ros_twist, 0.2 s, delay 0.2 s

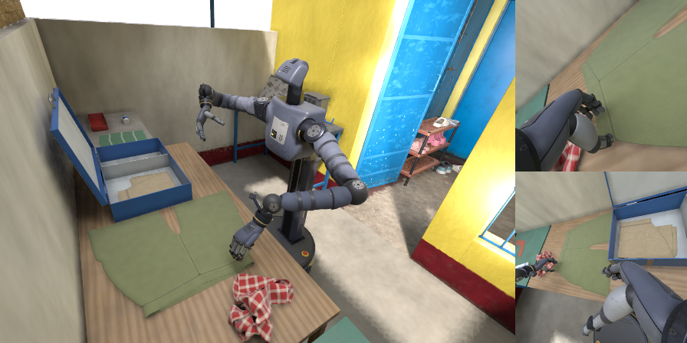R 433 -123 322, -31 79 -53, 87 1 -49, 96, tips 15 -12 123, 21 106 124, 4 106 125, -13 107 122, -28 104 102. L 550 394 53, 0 0 -100, -100 -1 0, 45, tips 15 -17 124, 21 -77 125, 4 -77 125, -12 -78 122, -28 -80 109. Base. Camera 904 948 806, -49 -70 -52, -84 54 7

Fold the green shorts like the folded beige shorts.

right_twist: {linear: {x: -0.040, y: 0.177, z: 0.051}, angular: {x: 1.01, y: 1.64, z: -0.47}}
right_gripper: {position: 0.096}
right_thumb: {thumb_x: 0.000, thumb_y: 0.000, thumb_z: 0.000}
right_index: {index_x: 0.000, index_y: 0.000, index_z: 0.000}
right_middle: {middle_x: 0.000, middle_y: 0.000, middle_z: 0.000}
right_ring: {ring_x: 0.000, ring_y: 0.000, ring_z: 0.000}
right_little: {little_x: 0.000, little_y: 0.000, little_z: 0.000}
left_twist: {linear: {x: 0.000, y: 0.000, z: 0.000}, angular: {x: 0.00, y: 0.00, z: 0.00}}
left_gripper: {position: 0.045}
left_thumb: {thumb_x: 0.000, thumb_y: 0.000, thumb_z: 0.000}
left_index: {index_x: 0.000, index_y: 0.000, index_z: 0.000}
left_middle: {middle_x: 0.000, middle_y: 0.000, middle_z: 0.000}
left_ring: {ring_x: 0.000, ring_y: 0.000, ring_z: 0.000}
left_little: {little_x: 0.000, little_y: 0.000, little_z: 0.000}
cmd_vel: {linear: {x: 0.000, y: 0.000}, angular: {z: 0.00}}
